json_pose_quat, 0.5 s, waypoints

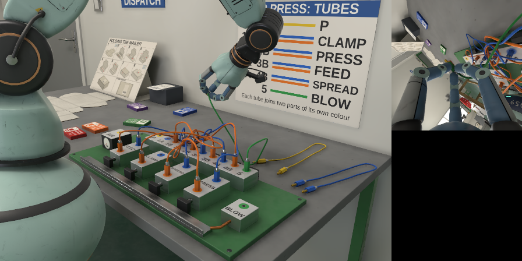R 447 -110 188, 24 69 -69, -93 -4 -36, 11, tips 0 -21 147, 10 -1 145, -11 -1 144. Base. Camera -350 -575 406, 79 51 -34, 54 -84 0
{"arm": {"position": [0.447, -0.110, 0.188], "rotation": [0.370, -0.707, 0.586, 0.139], "gripper": 0.011, "thumb": [0.000, -0.021, 0.147], "index": [0.010, -0.001, 0.145], "middle": [-0.011, -0.001, 0.144]}, "base": [0.000, 0.000, 0.000]}

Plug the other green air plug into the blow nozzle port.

{"arm": {"position": [0.375, -0.162, 0.202], "rotation": [0.317, -0.503, 0.771, 0.227], "gripper": 0.000, "thumb": [0.000, -0.020, 0.147], "index": [-0.001, -0.002, 0.140], "middle": [0.000, -0.002, 0.140]}}
